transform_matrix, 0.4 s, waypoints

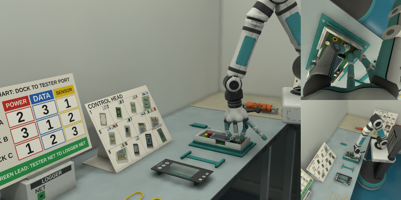R 333 99 61, -14 -4 -99, 61 79 -11, 16, tips 0 -16 147, 112 -37 130, 9 13 147, -9 13 147, -111 -36 130. Base. Camera 204 1581 616, 33 -91 -25, -94 -34 -3
matrix: -0.782 0.607 -0.139 0.333 0.617 0.786 -0.035 0.099 0.088 -0.113 -0.990 0.061; gripper: 0.016; thumb: 0.000 -0.016 0.147; index: 0.112 -0.037 0.130; middle: 0.009 0.013 0.147; ring: -0.009 0.013 0.147; little: -0.111 -0.036 0.130
base: 0.000 0.000 0.000

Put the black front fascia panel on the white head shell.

matrix: -0.778 0.614 -0.134 0.342 0.622 0.782 -0.031 0.117 0.086 -0.107 -0.991 0.083; gripper: 0.044; thumb: 0.000 -0.031 0.147; middle: 0.018 0.025 0.147; ring: -0.018 0.026 0.147; little: -0.113 -0.036 0.129
